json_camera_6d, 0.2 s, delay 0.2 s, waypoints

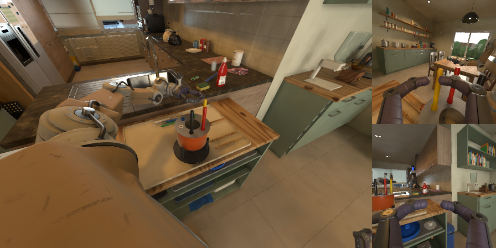R 419 232 288, 5 -83 55, 100 7 1, 23, tips 0 -20 130, 0 19 130. L 72 -108 564, 83 37 -41, -55 43 -72, 15, tips 0 16 129, 0 -15 130. Base. Head 50 42. Camera 591, 0 -74 -67
{"right": {"position": [0.419, 0.232, 0.288], "rotation": [0.046, -0.548, -0.835, 0.998, 0.067, 0.011], "gripper": 0.023, "thumb": [0.000, -0.020, 0.130], "index": [0.000, 0.019, 0.130]}, "left": {"position": [0.072, -0.108, 0.564], "rotation": [0.085, -0.821, -0.564, -0.546, 0.435, -0.716], "gripper": 0.015, "thumb": [0.000, 0.016, 0.129], "index": [0.000, -0.015, 0.130]}, "base": [0.000, 0.000, 0.000], "head": [0.876, 0.737]}

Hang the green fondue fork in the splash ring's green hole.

{"right": {"position": [0.420, 0.232, 0.288], "rotation": [0.044, -0.542, -0.839, 0.998, 0.070, 0.007], "gripper": 0.023, "thumb": [0.000, -0.020, 0.130], "index": [0.000, 0.019, 0.130]}, "left": {"position": [0.096, -0.137, 0.585], "rotation": [0.235, -0.964, -0.125, -0.343, 0.038, -0.939], "gripper": 0.007, "thumb": [0.000, 0.014, 0.129], "index": [0.000, -0.012, 0.129]}, "base": [0.000, 0.000, -0.001], "head": [0.873, 0.737]}
